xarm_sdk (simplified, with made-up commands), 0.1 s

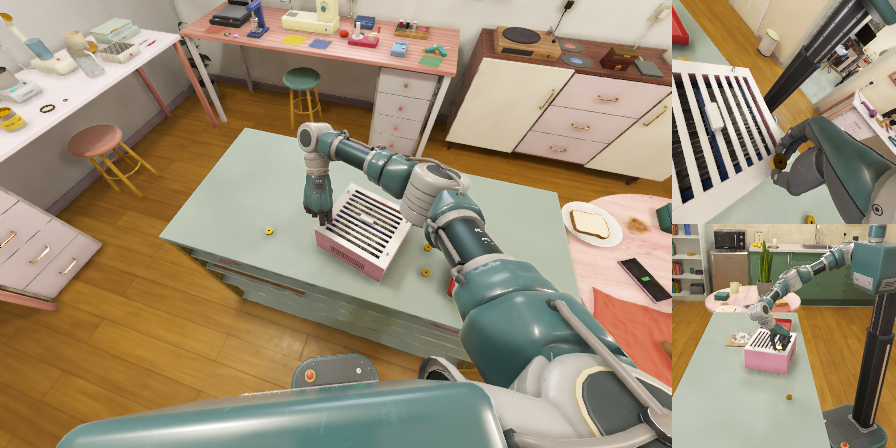R 516 -11 141, 1 1 -100, -100 4 -1, 19, tips 15 26 124, 24 60 125, 6 59 125, -10 43 56, -22 42 51. Base. Head -5 58. Camera 123 -8 729, 53 -4 -85, -9 -100 0
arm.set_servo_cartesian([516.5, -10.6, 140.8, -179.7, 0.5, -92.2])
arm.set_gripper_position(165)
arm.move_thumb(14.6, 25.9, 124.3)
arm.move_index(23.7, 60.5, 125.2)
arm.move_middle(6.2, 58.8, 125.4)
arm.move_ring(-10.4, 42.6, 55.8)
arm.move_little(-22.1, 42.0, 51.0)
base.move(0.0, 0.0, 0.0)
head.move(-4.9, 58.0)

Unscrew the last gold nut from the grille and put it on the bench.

arm.set_servo_cartesian([516.8, -10.9, 143.7, -179.6, 0.6, -92.2])
arm.set_gripper_position(34)
arm.move_thumb(15.4, 32.5, 122.6)
arm.move_index(22.9, 55.7, 123.7)
arm.move_middle(6.1, 54.6, 124.1)
arm.move_ring(-10.4, 43.1, 55.1)
arm.move_little(-21.4, 41.1, 51.6)
base.move(0.1, 0.1, 0.0)
head.move(-4.8, 57.8)
